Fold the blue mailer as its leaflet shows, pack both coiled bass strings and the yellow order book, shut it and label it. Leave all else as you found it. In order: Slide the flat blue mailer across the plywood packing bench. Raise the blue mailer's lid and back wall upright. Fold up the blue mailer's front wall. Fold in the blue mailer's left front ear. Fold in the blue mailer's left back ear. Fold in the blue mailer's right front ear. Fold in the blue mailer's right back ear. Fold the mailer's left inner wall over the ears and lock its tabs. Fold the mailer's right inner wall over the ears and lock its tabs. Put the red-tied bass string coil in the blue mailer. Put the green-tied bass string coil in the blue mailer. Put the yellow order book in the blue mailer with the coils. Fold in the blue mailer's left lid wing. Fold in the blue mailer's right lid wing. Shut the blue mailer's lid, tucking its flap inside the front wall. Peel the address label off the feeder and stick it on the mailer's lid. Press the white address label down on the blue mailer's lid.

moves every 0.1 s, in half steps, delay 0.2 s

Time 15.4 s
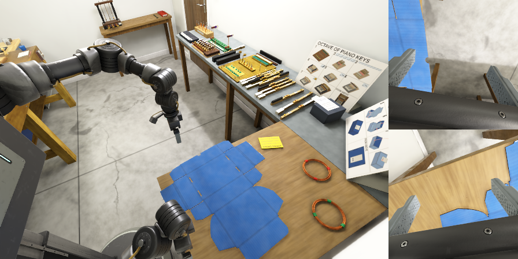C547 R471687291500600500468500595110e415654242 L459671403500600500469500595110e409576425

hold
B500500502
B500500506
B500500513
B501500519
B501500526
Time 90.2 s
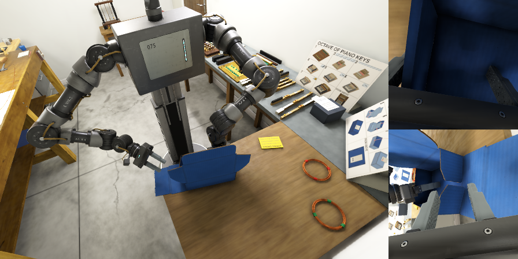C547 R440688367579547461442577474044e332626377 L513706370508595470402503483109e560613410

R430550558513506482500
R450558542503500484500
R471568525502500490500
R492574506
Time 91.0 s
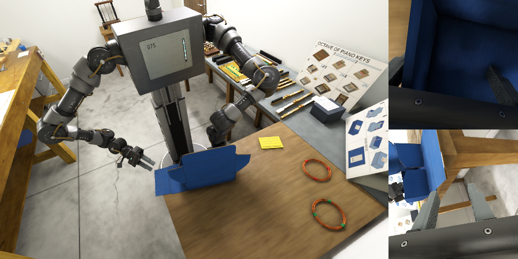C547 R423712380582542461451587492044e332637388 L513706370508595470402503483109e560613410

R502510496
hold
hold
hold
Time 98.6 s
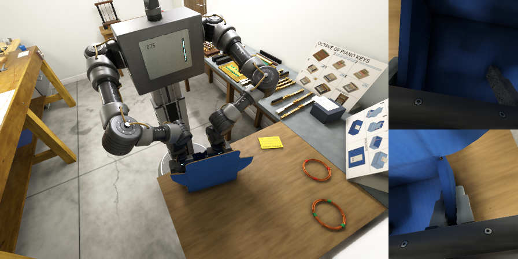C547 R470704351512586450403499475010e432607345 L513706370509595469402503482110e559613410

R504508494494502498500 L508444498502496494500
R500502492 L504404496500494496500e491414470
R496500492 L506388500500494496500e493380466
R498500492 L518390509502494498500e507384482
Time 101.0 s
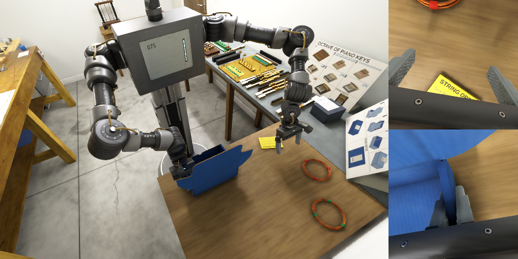C547 R474703345522586453410500457010e422605342 L597696388512596474410500457110e602595456

B501500500
B509500500
B523500500
B539500500
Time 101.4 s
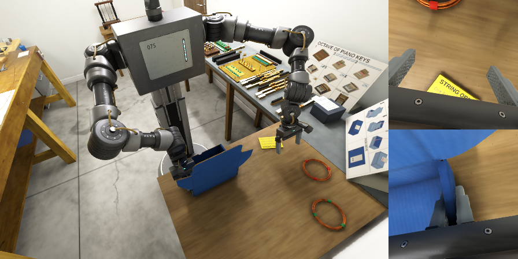C547 R474703345522585453410500457010e422605341 L597696387512596473409500458110e603595455

L504508490 B550500500
B555500500
B553500500
B545500500
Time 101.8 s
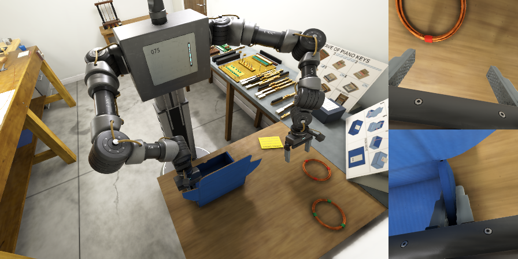C547 R483703327522585453410500457010e431605324 L605697369512596474409500458110e611595438

B531500500
B514500500
hold
hold
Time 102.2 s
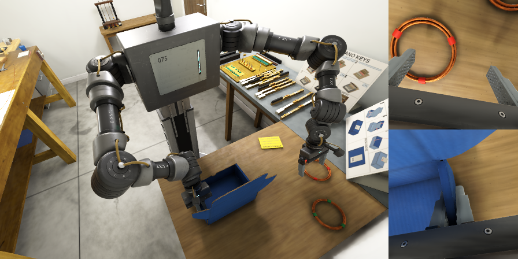C547 R489703314522586453410500457010e437605311 L612697356512596474409500458110e617595425

hold
hold
hold
hold
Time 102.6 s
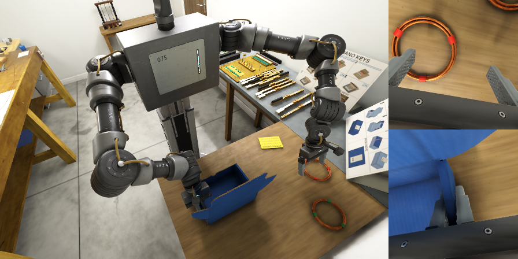C547 R489703315522586453409500458010e437605311 L611696358512596473409500458110e617595425

hold
hold
hold
hold
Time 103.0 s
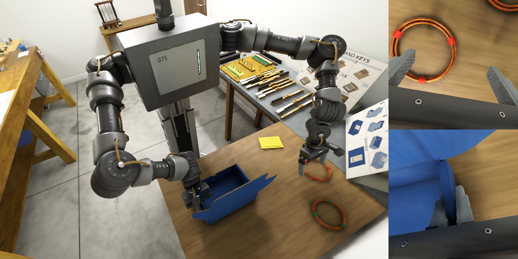C547 R489703315522585453410500457010e437605311 L611696358512596473409500458110e617595425

R500500500500500500500
hold
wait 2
R500500500498500500521 L500504500500500500460
R500498498 L502512500500500500460
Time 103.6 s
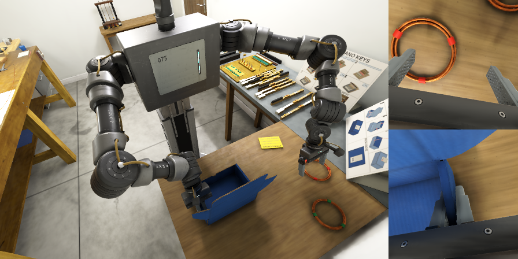C547 R489703315522586454410500457009e437605311 L611696357512596474409500458110e617595425

R500490498 L504524500500500500460
R502478498 L506530500500500500460
R500460500 L504532502500500500460
R498448506 L500530502500500500473
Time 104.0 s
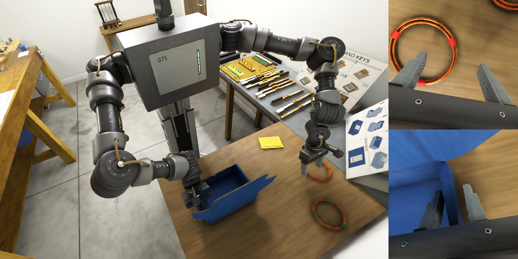C547 R489701315522585453410500457031e437603311 L612701357512596474409500457063e617598425

R491436516 L500526502
R489430522 L498518500
R491442518 L500512500
R494464512 L500510500
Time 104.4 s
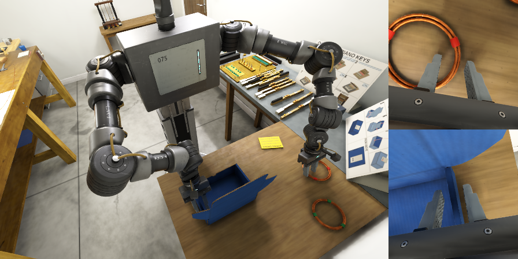C547 R488688317522585453410500457031e438595310 L612706358512596474409500458036e616601424

R498484506
hold
R500500500 L500500500
hold
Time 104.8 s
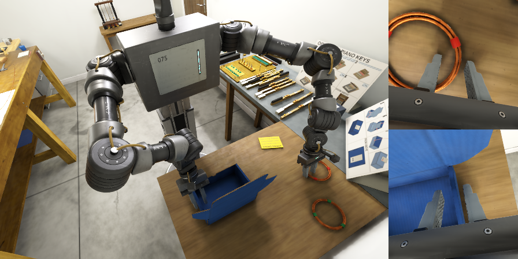C547 R487684319522585453410500457031e440592310 L612707357512596474409500458036e615602423

hold
hold
R500500502 L498498502
R500500504 L498498504
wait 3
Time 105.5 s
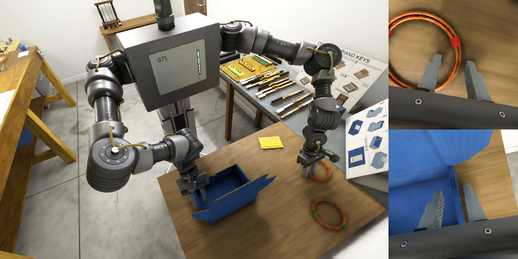C547 R487684319522585453410500457031e441592310 L612707358512596474409500457036e615602424

L500500500500500500464
hold
hold
hold
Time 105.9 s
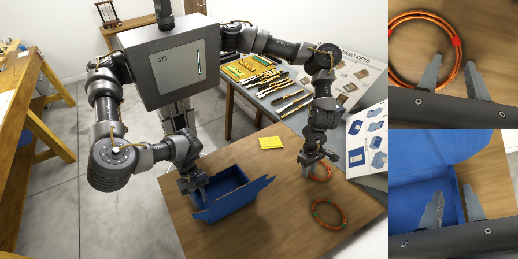C547 R487684319522585453410500457031e441592310 L612707358512596474409500457028e615602424

hold
hold
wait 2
R488496500496488494510e468498491 L500484500
R476492497492476490500 L500468500
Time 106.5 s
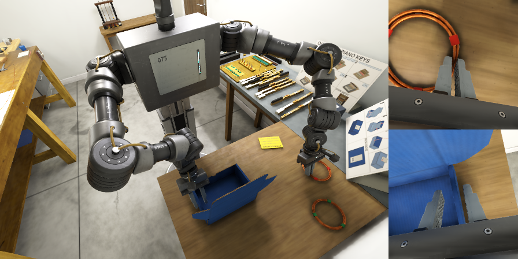C547 R487684319522585453410500457031e441592310 L612707358512596474409500457007e615602424

R468490497490470488500 L498458500
R468492497492472490500 L496456500
R472492497492472490500 L498458500
R476492499492474490500 L500458500
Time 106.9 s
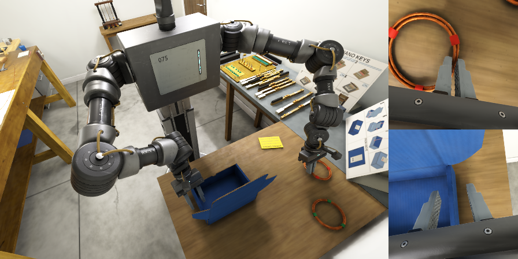C547 R483682319535581453418503444041e422594306 L612701358512596474409500457007e617598426

R476490499492474488500 L494458500
R474488497490472488500 L482454501
R470486495490470488500 L474452503
R470486495490470488500 L472450501e504468500
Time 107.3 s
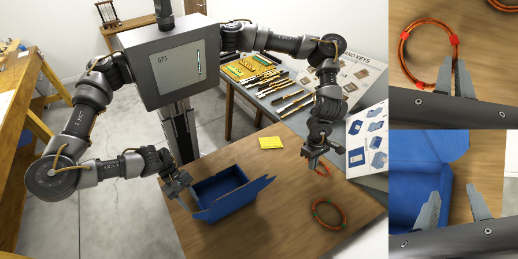C547 R477681318548576457429504429041e389603310 L611692358512596473409500457007e618593427

R468484495489464484500 L456454502e498468488
R462480495487454480500 L426456503
R464470491485446477500 L400458507
R477458485487440478500e435454532 L388456506
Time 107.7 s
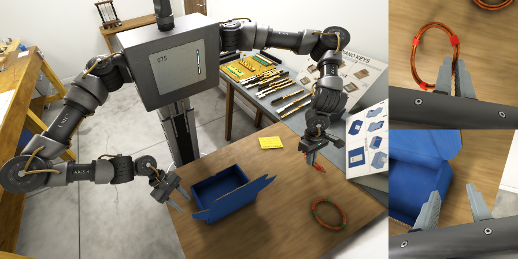C547 R471678317564568465449504414041e365606321 L603683359512596473410500457007e618587425

R503444480491440482500 L388458504
R535430473496444488500 L390460500
R557424468500446492500 L392468494e451474408
R565420466502448494500 L390474484e432456394
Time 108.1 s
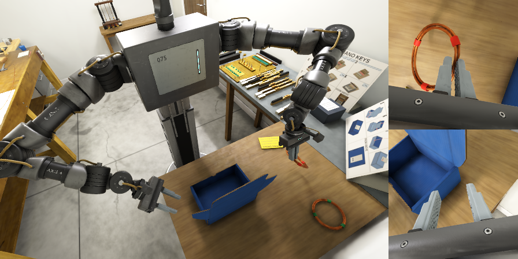C547 R468669314582556490487501401041e357597324 L580674360513595473410500457007e613583413

R563420468502450494500 L389482474e418460389
R559420468502452494500 L387486464e408460395
R549434474502458494500 L389494460e399468402
R535452483502470496500 L393498456e395480412
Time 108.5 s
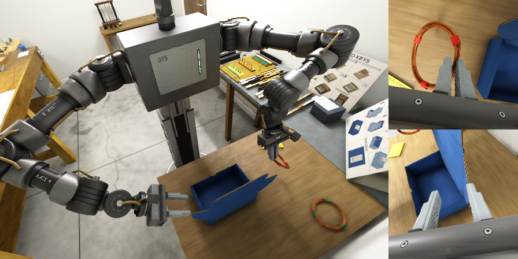C547 R481652307583552521524501403041e372587314 L557669356512596474409500458007e597575391

R520472491502482498500 L394496454e395490424
R508488498 L390498454e390494432
L392496454e386480442
L396496454e390484452
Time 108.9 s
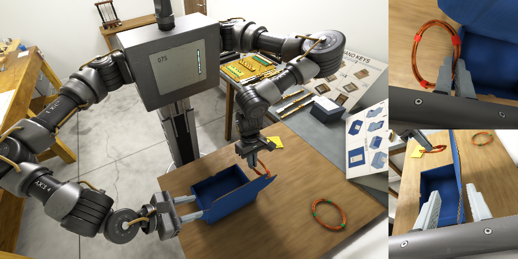C547 R488644303578550538542502409041e380584310 L535668346512596474410500457007e575572374

L411496463e413492467
L437500474
L467500485
L488498496
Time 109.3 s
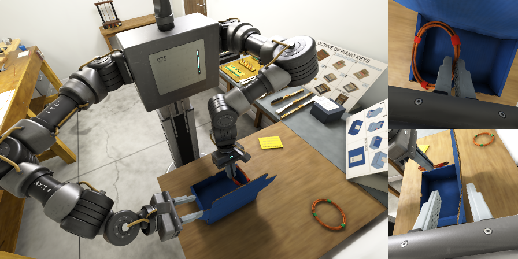C547 R487644303578550538542502409041e380584311 L515668338513596474409500457007e556570367

L498498500
hold
hold
hold
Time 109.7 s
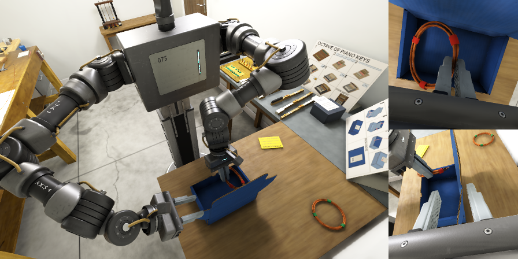C547 R487643304578550538542502409041e380584310 L512668336512596474409500457007e554571366

hold
hold
hold
hold
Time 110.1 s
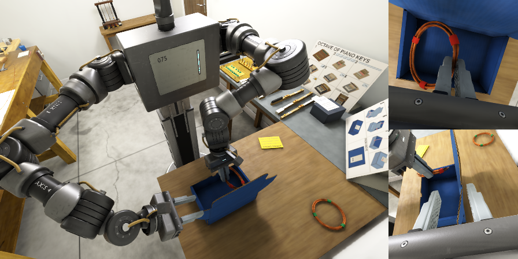C547 R487644304578550538542502409041e380584310 L512668336512596474409500457007e554571366

L500516500
L502538502
L504570502
L504592502
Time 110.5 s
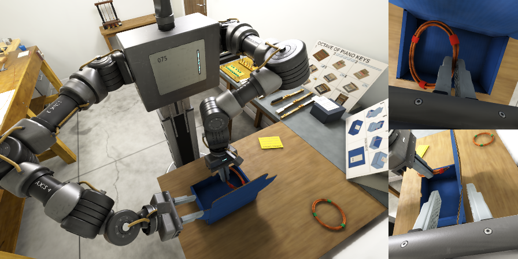C547 R487643304578550538542502409041e380584311 L512670336512596474410500457007e554574366

L498598500
L488590496
L480572493
L478560491
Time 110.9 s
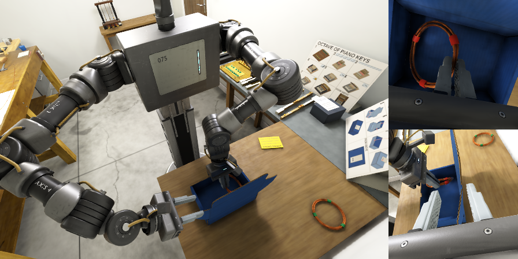C547 R487644304578550538542502409041e380584311 L512689336512596474410500457007e552589365

L480548493e486556506
L488542496
L494536498
L494530496e494532506
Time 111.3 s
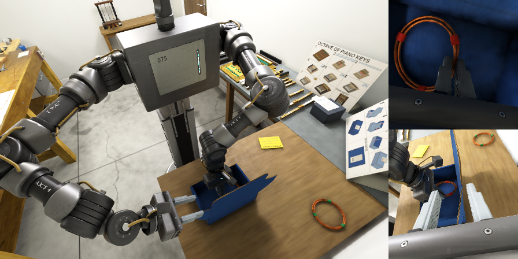C547 R487643304578550538542502409041e380584311 L508701335512596474409500457007e548600366

L496518498e498526506
L498506500
hold
L500500502
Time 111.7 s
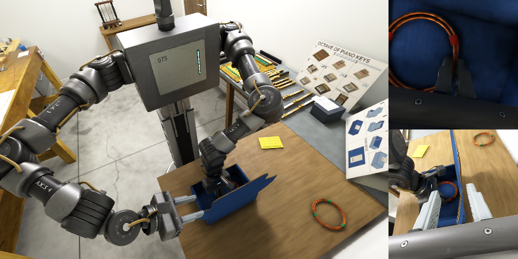C547 R487643304578550538542502409041e380584310 L507706334512596474410500457007e547605367

L500500502500500500529
hold
hold
hold
hold
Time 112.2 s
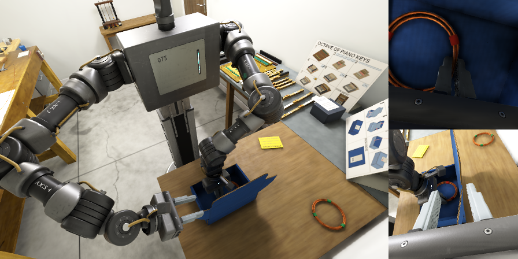C547 R487644304578550538542502409041e380584310 L507706334512596474410500457019e547605367

hold
L500496500
L500484500
L500466500
